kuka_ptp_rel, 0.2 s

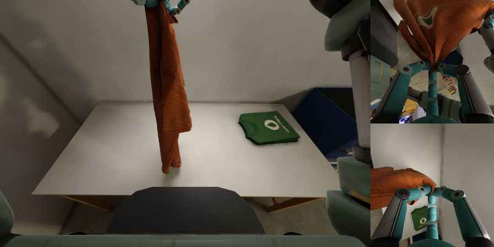R joints 131 2 -93 50 -99 105 -135, 584 50 1490, 39 28 -88, 85 -48 22, 1, tips 0 -12 145, 3 4 142, -7 3 143. L joints 135 28 -75 89 -91 115 45, 394 48 1531, 23 -42 -88, 97 16 18, 3, tips 0 11 144, 9 -2 143, -7 -3 143. Torso joints 509. Base. Head 0 48. Camera 106 1 1542, 67 0 -75, 0 -100 0

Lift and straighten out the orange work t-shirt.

R: PTP_REL {A1 0.00, A2 0.23, A3 0.03, A4 0.35, A5 -0.01, A6 -0.05, A7 0.14}
R: GRIP(10.8)
L: PTP_REL {A1 -0.02, A2 -0.06, A3 0.06, A4 0.09, A5 0.01, A6 -0.06, A7 0.17}
L: GRIP(10.3)
